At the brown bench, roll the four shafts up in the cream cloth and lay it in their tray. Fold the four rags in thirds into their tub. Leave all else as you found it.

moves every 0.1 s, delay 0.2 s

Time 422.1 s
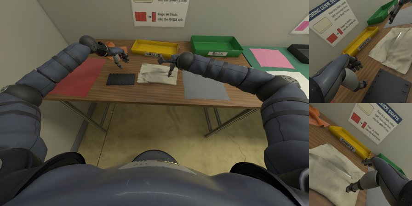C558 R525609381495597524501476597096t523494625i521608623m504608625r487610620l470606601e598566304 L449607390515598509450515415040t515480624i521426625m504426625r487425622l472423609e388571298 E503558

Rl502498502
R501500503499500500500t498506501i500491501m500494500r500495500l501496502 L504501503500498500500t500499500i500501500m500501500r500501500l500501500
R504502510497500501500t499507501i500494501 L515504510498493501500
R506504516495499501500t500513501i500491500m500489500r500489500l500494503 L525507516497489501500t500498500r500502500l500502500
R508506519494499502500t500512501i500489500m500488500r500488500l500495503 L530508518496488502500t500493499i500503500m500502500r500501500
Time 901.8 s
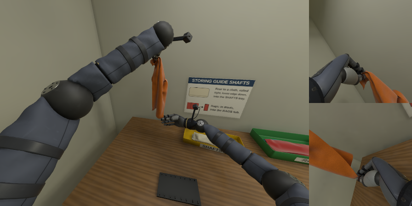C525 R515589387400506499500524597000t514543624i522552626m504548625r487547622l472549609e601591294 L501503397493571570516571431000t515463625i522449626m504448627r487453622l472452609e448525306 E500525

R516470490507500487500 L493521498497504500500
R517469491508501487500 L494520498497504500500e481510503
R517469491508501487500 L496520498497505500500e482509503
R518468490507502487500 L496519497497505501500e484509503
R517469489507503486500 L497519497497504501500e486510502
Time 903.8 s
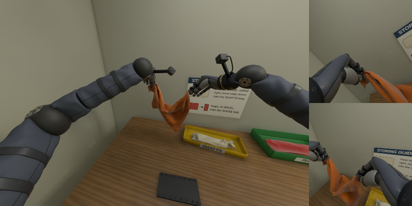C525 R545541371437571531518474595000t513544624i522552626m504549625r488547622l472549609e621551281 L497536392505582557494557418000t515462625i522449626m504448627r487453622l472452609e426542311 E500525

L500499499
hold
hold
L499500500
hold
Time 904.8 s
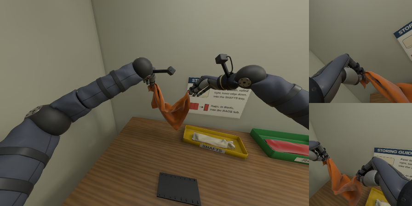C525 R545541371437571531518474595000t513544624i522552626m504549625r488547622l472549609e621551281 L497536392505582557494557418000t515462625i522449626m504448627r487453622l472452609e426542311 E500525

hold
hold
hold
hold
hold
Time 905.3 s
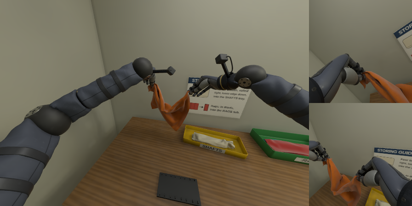C525 R545541371437571531518474595000t513544624i522552626m504549625r488547622l472549609e621551281 L497536392505582557494557418000t515462625i522449626m504448627r487453622l472452609e426542311 E500525

hold
hold
hold
hold
hold
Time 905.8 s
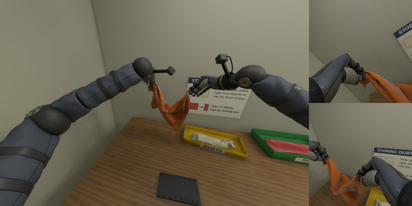C525 R545541371437571531518474595000t513544624i522552626m504549625r488547622l472549609e621551281 L497536392505582557494557418000t515462625i522449626m504448627r487453622l472452609e426542311 E500525

hold
hold
hold
hold
R506490495502503495500 L506506496498503502500
R512480490503506490500 L511514492496506503500
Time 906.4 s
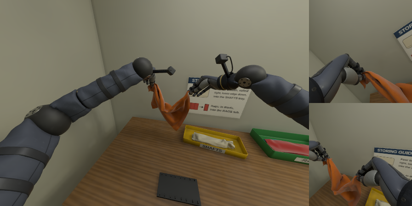C525 R545541371437571531518474595000t513544624i522552626m504549625r488547622l472549609e621551281 L497536392505582557494557418000t515462625i522449626m504448627r487453622l472452609e426542311 E500525

R515475488504508487500 L514517490496507504500
R515477488504508487500 L514516490496507504500
R514478489503508487500 L514517491495508503500e502502501
R515478490503508487500 L514518491495508503500
R514478489503508487500 L515517491495507503500
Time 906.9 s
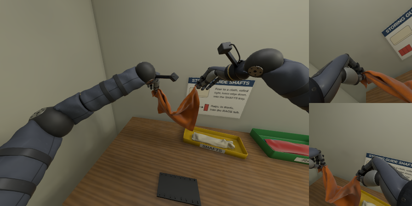C525 R552531367455579542523465591000t513544624i522552626m504549625r488547622l472549609e621545279 L503543388506586551482551416000t515462625i522449626m504448627r487453622l472452609e427544312 E500525

R514478489504508487500 L517518490495508504500
R514480489504508487500e497482495 L519518488495509505500
R513481490503509487500 L521520488494510506500
R512482490503510487500 L523520487494510506500
R511484491503510486500 L524520487495510507500
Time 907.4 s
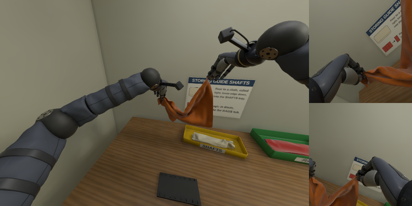C525 R561520361482584552527453584000t513544624i522552626m504549625r488547622l472549609e620537277 L512553382506591542465541416000t515462625i522449626m504448627r487453622l472452609e429546312 E500525

R510486492503510486500 L522519488495510507500
R509487493502509488500 L520516489495510506500l500499500
R507490494501506493500 L514512491497507504500t501484494i498507497m500504497r500497500l500496500
R506492496501502497500 L509508494498503503500t500491497i498502499m500501498r500495500
R505495498 L506505496t500505499i499490500m500489500r500488500l500485500
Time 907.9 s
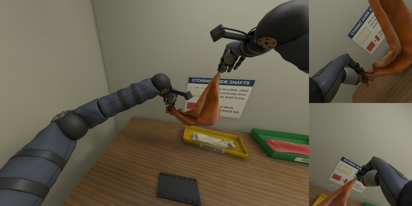C525 R568512357511582557529443577000t514545624i522552626m504549625r488547622l472549609e616529277 L524563375501595532445528421000t515463625i522449626m504448627r487452622l472450609e437549314 E500525

R504496498500500500500 L504503497499501501500t500498499i500492501m501498499r500494500l500494500
R503497498 L502502497499502501500t501507499i500487498m501490499r500490500l500490500
R502497498 L501501498499501501500t500515500i500484499m500489499r501489500l500490500e500495499
Lt500518500i500485499m500483500r500484500l500484500e500494499
L500500499500500501500i500489500r500488500l501487500
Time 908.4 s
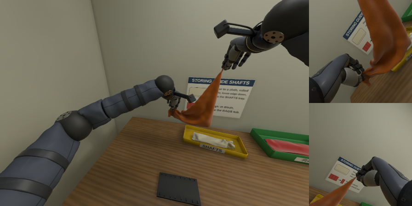C525 R570510356512582557529442577000t514545624i522552626m504549625r488547622l472549609e617528276 L526565373499595530443525422018t515469624i521436625m504437625r487438622l472436610e439548314 E500525

R500499500 Lr500491500l501492499
hold
hold
hold
L491496493501504502500
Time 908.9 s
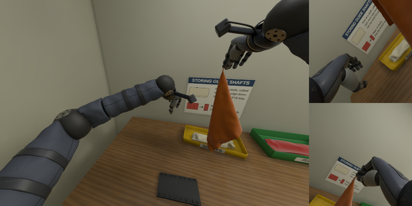C525 R570509356512582557529443577000t514545624i522552626m504549625r488547622l472549609e617528276 L526565373498595530442524422042t515482624i521425625m504425626r488424622l473423609e439547314 E500525

L481493487502507504500
L476492483502508506500
L477495480502508506500t500499500i500499500m500501499r500502500l500501500
L479500477503508505500t500494499i500502500m500502499
L479506475504507505500t500497500m500502500r500503500l500502500
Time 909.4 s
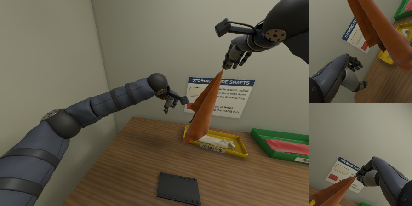C525 R570509356512581557528442577000t514544624i522552626m504549625r488547622l472549609e617528276 L517563367495594534433522429042t515482624i521424625m504425625r488424622l473423609e429546313 E500525

L479510473504507505500t500497500i500501500m500501500
L479511471504507505500t501493499i500503500m500502500r500502500l500502500
L479512470505507505500t501500500i500500501m499500500
L481511471504506504500t500495499i500503500m500502500
L489508482502504503500t499503501i500501500
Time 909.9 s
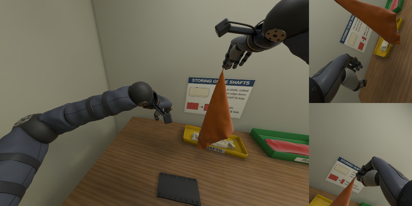C525 R570509356512582557528443577000t514544624i522552626m504549625r488547622l472549609e617528276 L506567352492590543422522441032t516475623i521427625m504428625r488428622l473425609e413550309 E500525

Lt500497500i500503499m500501500
Lt500503501i500501500
hold
L500499500i500499500
L499499499i500499500
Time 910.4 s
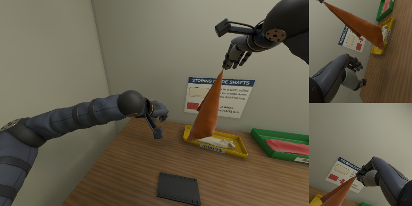C525 R570509356512582557529443577000t514544624i522552626m504549625r488547622l472549609e617528276 L503569348491589545419521444032t515476624i521429625m504429625r488428622l473426609e409551307 E500525

hold
hold
hold
hold
hold
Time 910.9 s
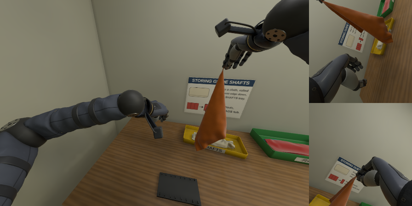C525 R570509356512581557528442577000t514544624i522552626m504549625r488547622l472549609e617528276 L503569348491589545419521444033t515477624i521429625m504429625r488428622l473426609e409551307 E500525

hold
hold
hold
hold
hold
